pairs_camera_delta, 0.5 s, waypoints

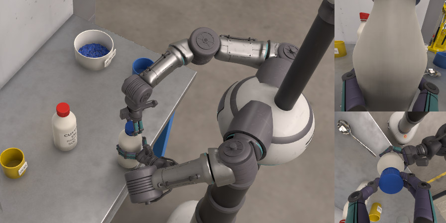R -101 43 1373, -13 58 81, 51 74 -45, 28, tips 0 -20 95, 8 19 96, -8 21 96. L -122 92 1455, -76 -55 35, 65 -57 51, 55, tips 0 32 95, 8 -34 96, -8 -34 97. Camera 1335, 13 -58 -81

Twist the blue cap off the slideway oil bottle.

R: position x=+0 y=-1 z=-3 rotation rx=+7.9 ry=-35.5 rz=-49.8 grip=-15 thumb thumb_x=+0 thumb_y=+36 thumb_z=-26 index index_x=+0 index_y=-30 index_z=-15 middle middle_x=+0 middle_y=-32 middle_z=-16 | L: position x=+0 y=+3 z=+3 rotation rx=-0.4 ry=+0.1 rz=+0.0 grip=-15 thumb thumb_x=+0 thumb_y=-40 thumb_z=-16 index index_x=+0 index_y=+38 index_z=-11 middle middle_x=+0 middle_y=+37 middle_z=-10
